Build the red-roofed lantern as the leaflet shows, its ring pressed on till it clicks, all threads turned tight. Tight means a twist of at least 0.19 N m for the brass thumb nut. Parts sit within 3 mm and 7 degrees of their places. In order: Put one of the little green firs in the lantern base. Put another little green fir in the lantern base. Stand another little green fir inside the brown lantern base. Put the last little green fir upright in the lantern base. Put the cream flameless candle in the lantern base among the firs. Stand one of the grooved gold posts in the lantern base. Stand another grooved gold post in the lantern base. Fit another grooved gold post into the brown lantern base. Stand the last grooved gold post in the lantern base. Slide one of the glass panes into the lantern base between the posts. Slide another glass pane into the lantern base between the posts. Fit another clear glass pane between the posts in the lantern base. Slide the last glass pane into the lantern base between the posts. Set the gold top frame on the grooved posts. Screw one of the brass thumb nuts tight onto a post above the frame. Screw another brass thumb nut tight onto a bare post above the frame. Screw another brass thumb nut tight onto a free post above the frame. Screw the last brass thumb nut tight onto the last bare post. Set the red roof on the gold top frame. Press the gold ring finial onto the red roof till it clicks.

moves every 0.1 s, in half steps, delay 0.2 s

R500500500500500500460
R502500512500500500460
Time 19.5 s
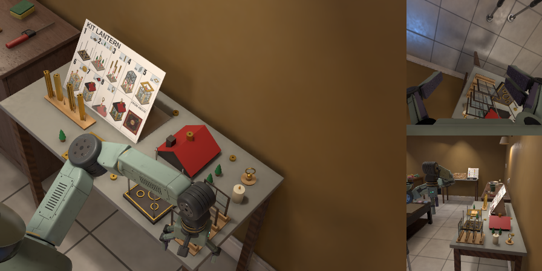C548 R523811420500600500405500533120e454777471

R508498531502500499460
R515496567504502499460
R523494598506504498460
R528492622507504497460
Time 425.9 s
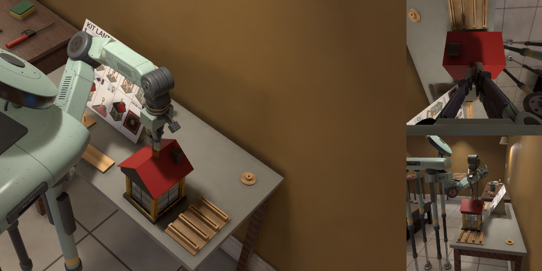C548 R496799505500600500431500428004e438767568

R500512500
R500516500
R500520500
R501520502
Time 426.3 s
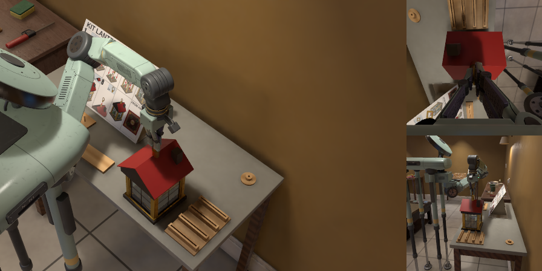C548 R496800505500600500431500428004e438767568

hold
hold
R500516500
R500510500
R500506500
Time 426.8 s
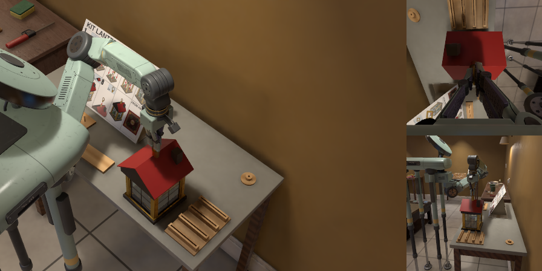C548 R496800505500600500431500428004e438768568

R501502502
R501500502
R500498500
R500498500
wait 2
R500498500500500500524
hold
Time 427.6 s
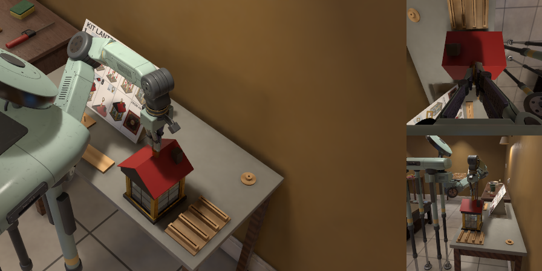C548 R496800505500600500431500428004e438767568

hold
hold
hold
hold
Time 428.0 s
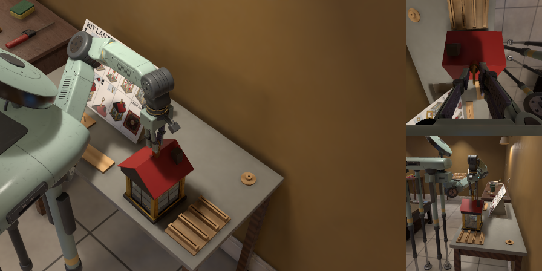C548 R496799505500600500431500428023e438767568

hold
hold
R500480500
R500458500
R498436501
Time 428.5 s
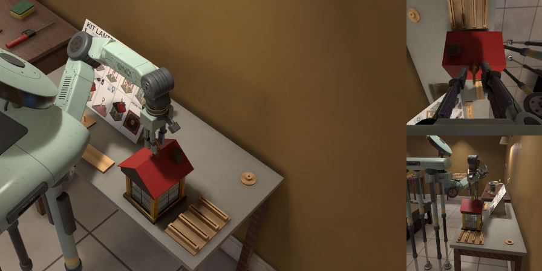C548 R496799505500600500431500428030e438767568

R493430503500500500540
R474448510500500500540
R447472518500500500540
R415490531500500500540
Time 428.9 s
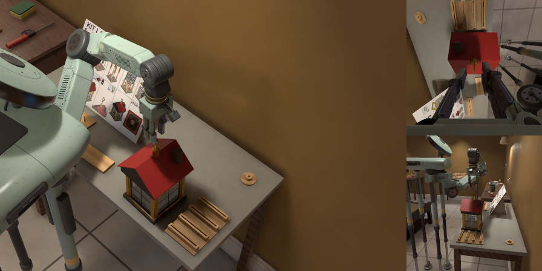C548 R495787505500600500431500428034e438763565

R391498540500500500534
R387500541e389530517
R400502536e377512498
R426500524e397500488
